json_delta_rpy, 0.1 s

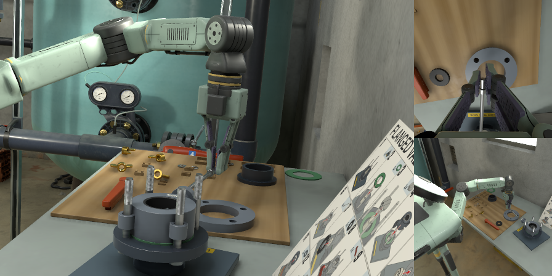R 758 -25 110, -1 -1 -100, 98 -21 0, 9. Base. Camera 836 -1078 376, -9 97 -20, 99 11 8

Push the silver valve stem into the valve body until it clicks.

{"arm": {"position": {"x": 0.5, "y": -1.0, "z": -1.4}, "rotation": {"roll": 0.0, "pitch": 0.1, "yaw": 0.6}, "grip": 0.00}}
